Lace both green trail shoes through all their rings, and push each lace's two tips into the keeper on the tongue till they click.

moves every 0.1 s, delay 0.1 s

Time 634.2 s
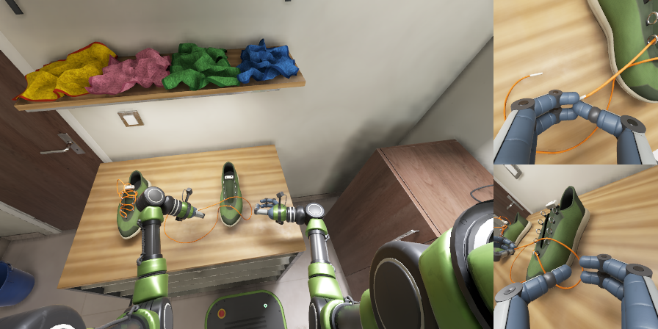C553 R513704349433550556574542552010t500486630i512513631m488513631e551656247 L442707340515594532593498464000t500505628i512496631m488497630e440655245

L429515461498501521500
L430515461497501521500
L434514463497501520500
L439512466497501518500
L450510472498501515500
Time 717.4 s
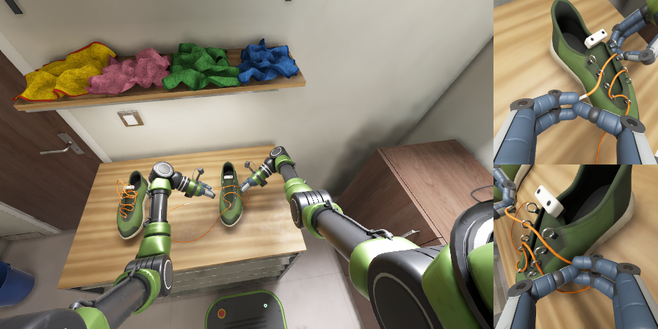C553 R494708370439579492544542579000t500496630i512505632m488502631e545634310 L459699362543584532577484438000t500504628i512495631m488496630e437649270

R503481497507502486500
R501479496508502483500
R500479495509503481500
R500479493510503481500
R501481489510503483500
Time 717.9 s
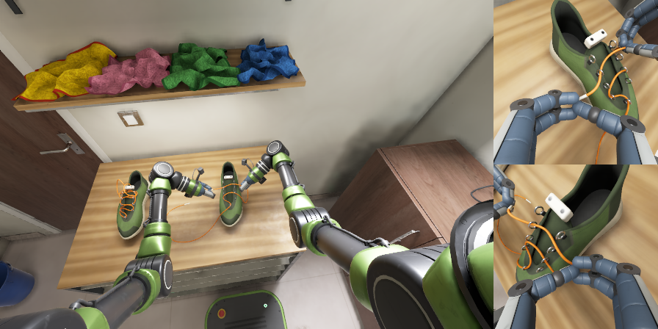C553 R496701369454589500552527581000t500496630i512505632m488502631e544642299 L459699362543584532577484438000t500504628i512495631m488496630e437649270

R502487483
R502495478504501496500
R502505481498500502500
R501512488494498506500
R500516496490498509500
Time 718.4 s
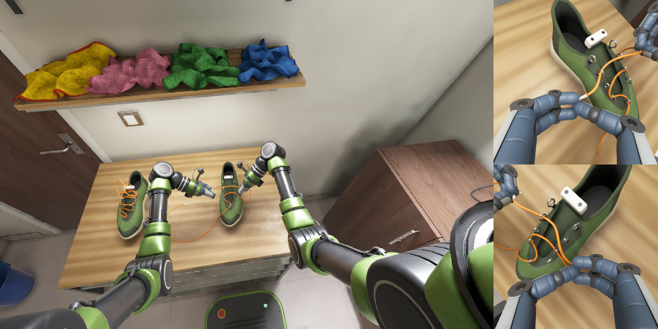C553 R496698364467594509557512581000t500496630i512505632m488502631e544648288 L459699362544584532577484438000t500504628i512495631m488496630e437649270

R499516500490498509500 L500500500
R499512500492498506500
hold
hold
R500499498500500501500
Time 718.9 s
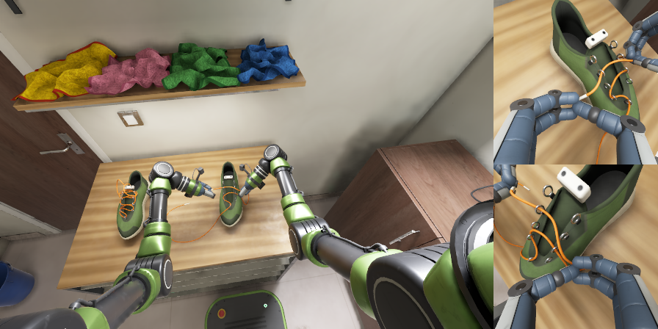C553 R496703362458591497553527581000t500496630i512505632m488502631e544645293 L459699362543584532577484438000t500504628i512495631m488496630e437649270

hold
hold
hold
Rt500508495i500493496m500495497
Rt500500497i500499497m500502498
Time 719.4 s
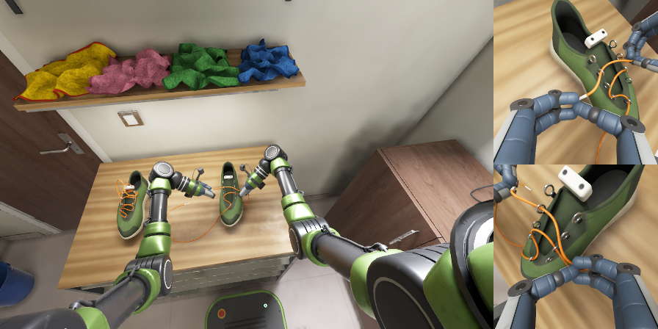C553 R496703362458590497552527581000t500496630i512505632m488502631e544645294 L459699362543584532577484438000t500504628i512495631m488496630e437649270

Rt500492500i500506499m500509500
Rt500490500i500509499m500511500
Rt500490501i500509500
Rt500495500i500505500
hold
